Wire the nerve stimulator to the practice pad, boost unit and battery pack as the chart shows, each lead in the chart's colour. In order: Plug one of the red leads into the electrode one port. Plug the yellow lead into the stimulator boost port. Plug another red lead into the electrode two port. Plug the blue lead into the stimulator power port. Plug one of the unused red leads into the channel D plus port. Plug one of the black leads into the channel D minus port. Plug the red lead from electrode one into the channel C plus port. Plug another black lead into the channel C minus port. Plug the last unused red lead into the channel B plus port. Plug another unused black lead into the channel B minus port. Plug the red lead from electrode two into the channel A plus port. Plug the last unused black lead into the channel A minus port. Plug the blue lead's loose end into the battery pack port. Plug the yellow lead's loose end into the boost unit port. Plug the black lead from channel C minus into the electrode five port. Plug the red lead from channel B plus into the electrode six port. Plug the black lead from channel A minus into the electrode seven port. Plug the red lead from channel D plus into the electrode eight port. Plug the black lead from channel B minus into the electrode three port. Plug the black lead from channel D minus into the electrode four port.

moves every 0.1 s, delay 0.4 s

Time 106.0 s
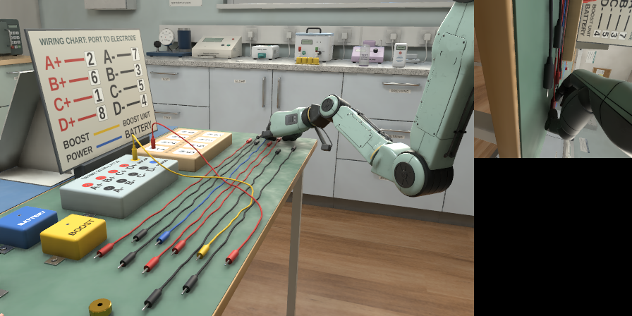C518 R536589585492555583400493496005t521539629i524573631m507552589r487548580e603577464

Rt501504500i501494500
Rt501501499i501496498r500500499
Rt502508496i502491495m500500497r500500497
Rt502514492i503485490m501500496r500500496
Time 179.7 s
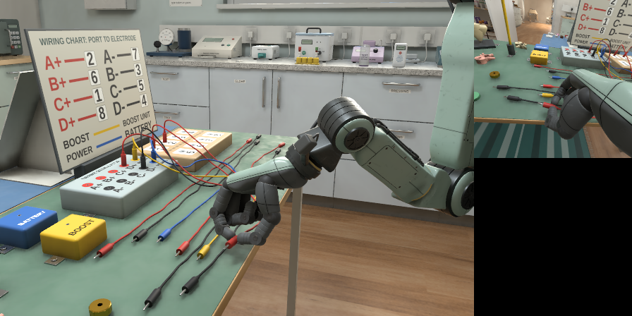C518 R500577405474591466418498557000t523542629i525566631m508554575r486551567e606578445

R466464529524489499500i502490494
R465473530525488499500
R464483531526488499500
R463491531527488499500
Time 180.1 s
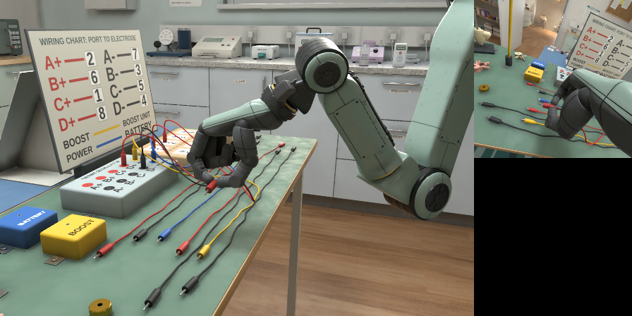C518 R489559416479597488411486544000t523542629i525566631m508554575r487552567e583574436

R463498532527488499500
R462502534527487500500
R461503535527487500500
R461505536527487500500
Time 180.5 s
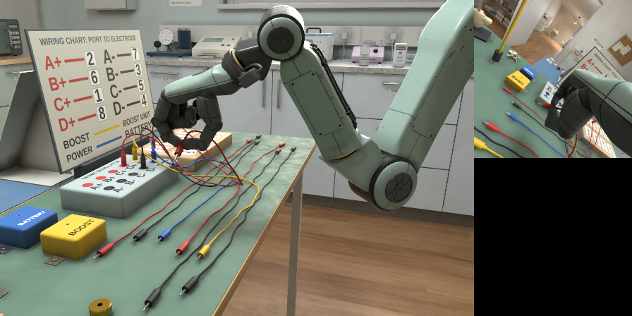C518 R471550432480594526404475515000t523542629i525566631m508554575r487552567e568568434

R461506536527487500500
R461507535527487500500
R463509534527486500500
R465513533527486500500
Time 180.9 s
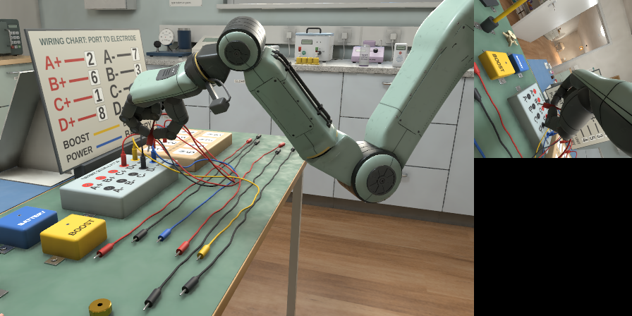C518 R453550449473578557404477486000t523542629i525566631m508554575r487552567e563566437

R470521529522488500500
R477532523514492501500
R485537515507496501500
R494533505503498501500
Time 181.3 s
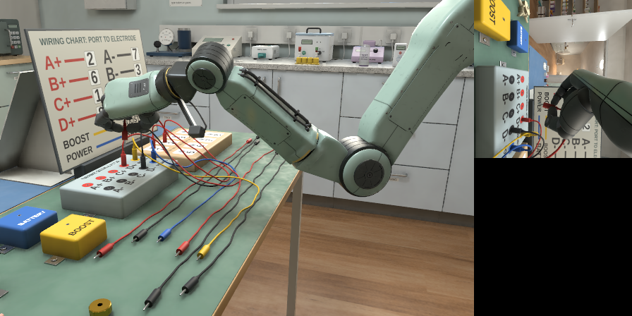C518 R438552463463554575408488463000t523542629i525566631m508554575r487552567e561565442

R499523500
R501512498t501509495i502492495
Rt500506497i501494497
Rt500505497i501495497
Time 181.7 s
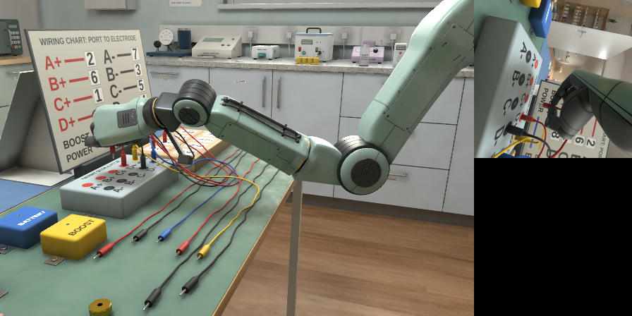C518 R431565471458543580410494456000t523542629i525566631m508554575r487552567e563567445

hold
hold
Ri501496498
hold
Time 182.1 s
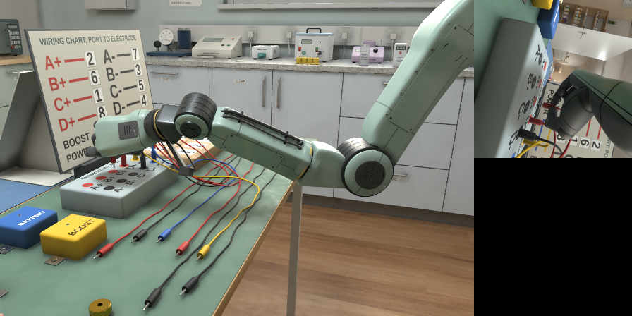C518 R431567471457543579411493455000t523541629i525566631m508554575r487552567e564567445

hold
R499503499499500501500
R499504498497500502500
R499504499
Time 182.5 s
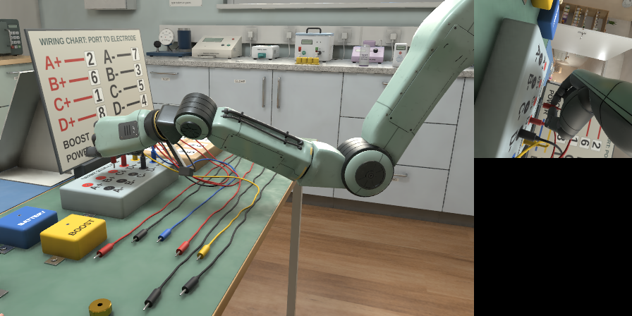C518 R431567471457543579411493455000t523541629i525566631m508554575r487552567e564567445

R500503500
R500504500
R500505499
R500505499
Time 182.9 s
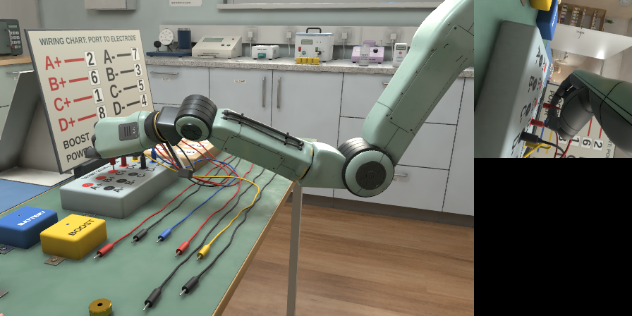C518 R431568470456545578411490456000t523541629i525566631m508554575r487552567e565568445

R500504499
R500503500
R500503500
hold
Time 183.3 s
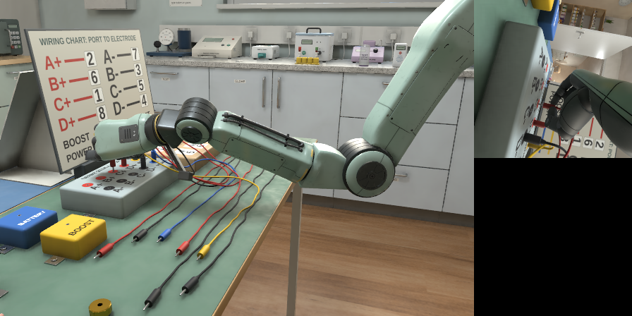C518 R431570470456544578411490455000t522542628i525566631m508554575r487552567e565568445

Rt501506498i501494497
Rt501507497i501493496
Rt501508497i501492496
Rt501509496i501491495
Rt502510495
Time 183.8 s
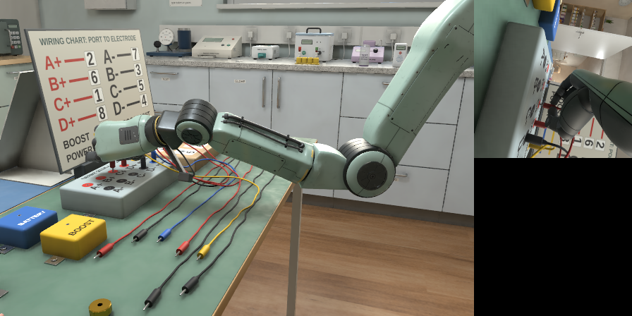C518 R431570470456544578411490455000t522542628i525566631m508554575r487552567e565568445

Rt502513494i503488493m500500501r500500501
R500503500t503517491i504484490
R500505500t502517491
R500506500t503518491i501482489
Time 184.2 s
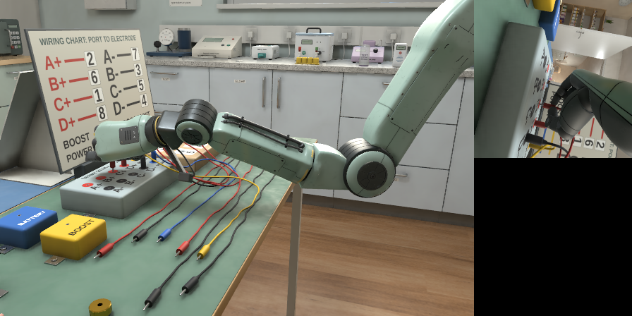C518 R431570470456545578411490455000t522542628i525566631m508554575r487552567e565568445

hold
hold
R500505500
hold
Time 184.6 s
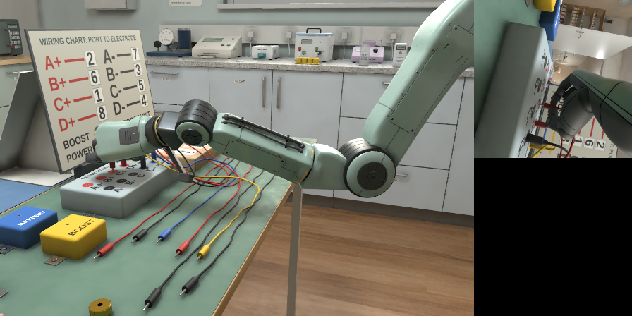C518 R431571470456544578411490456000t521543628i525566631m508554576r486552568e565568445

R499505500
R499506500
R500509500
R500511500
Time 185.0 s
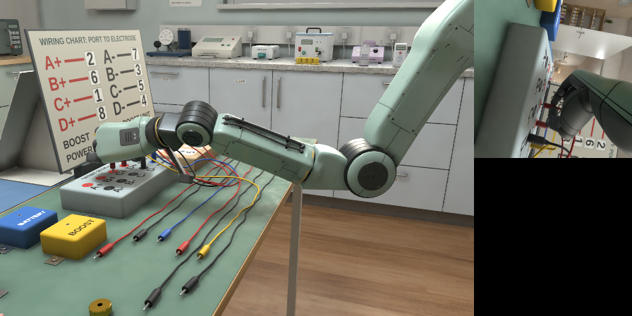C518 R431571470456545578411490455000t521543629i525566632m508554576r486552568e566568445

R500514500
R501515501
R501516501
hold
